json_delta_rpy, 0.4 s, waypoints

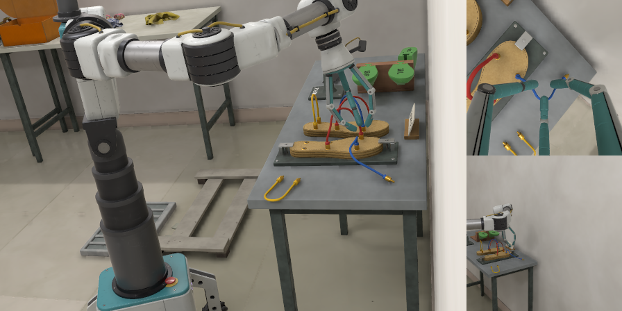R 653 -317 923, 21 -20 -96, -23 -96 15, 24, tips 0 -19 199, 16 9 200, -16 9 199. Base. Camera 232 -1623 1511, 7 91 -42, 98 -15 -16

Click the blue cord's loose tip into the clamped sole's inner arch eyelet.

{"arm": {"position": {"x": 6.6, "y": -50.9, "z": 2.1}, "rotation": {"roll": 9.6, "pitch": -10.8, "yaw": -36.6}, "thumb": {"thumb_x": 0.0, "thumb_y": -0.6, "thumb_z": 0.3}, "index": {"index_x": 0.7, "index_y": 0.1, "index_z": 0.0}, "middle": {"middle_x": -0.4, "middle_y": 0.1, "middle_z": 0.0}}, "base": {"forward": -0.1, "left": -0.1, "turn_left": 0.0}}
